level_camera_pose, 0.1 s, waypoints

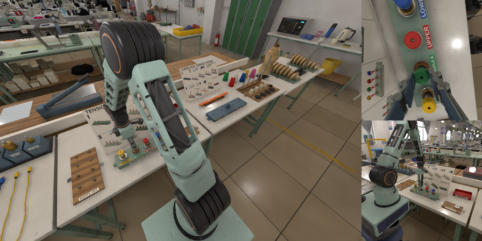R -275 622 415, 0 100 1, 59 1 -81, 31. Base. Camera 725, 0 71 70, 100 0 0
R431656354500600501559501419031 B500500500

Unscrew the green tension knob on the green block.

R431656354499600501598501480026
